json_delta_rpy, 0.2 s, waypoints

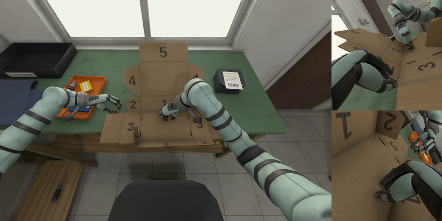R 446 -14 776, 7 -4 -100, 1 100 -4, 13, tips 13 26 105, 18 52 105, 3 52 105. L 476 220 802, -10 -53 -84, -44 78 -45, 13, tips 13 -26 105, 18 -52 105, 3 -52 106. Base. Head 0 45. Camera 189 1 1262, 52 0 -85, 0 -100 0

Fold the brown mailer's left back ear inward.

{"right": {"position": {"x": 0.5, "y": -1.8, "z": -6.2}, "rotation": {"roll": -0.5, "pitch": -0.2, "yaw": 0.0}, "grip": 0.20, "thumb": {"thumb_x": 0.4, "thumb_y": -0.2, "thumb_z": -0.2}, "index": {"index_x": 0.4, "index_y": 7.1, "index_z": 1.8}, "middle": {"middle_x": 0.0, "middle_y": 0.2, "middle_z": 0.1}}, "left": {"position": {"x": 36.7, "y": -1.9, "z": -4.2}, "rotation": {"roll": 0.0, "pitch": 15.8, "yaw": 1.2}, "thumb": {"thumb_x": -0.7, "thumb_y": 1.5, "thumb_z": 0.4}, "index": {"index_x": -0.2, "index_y": -0.2, "index_z": 0.4}, "middle": {"middle_x": -0.1, "middle_y": 0.6, "middle_z": -0.9}}, "base": {"forward": 0.2, "left": 0.0, "turn_left": 0.0}}
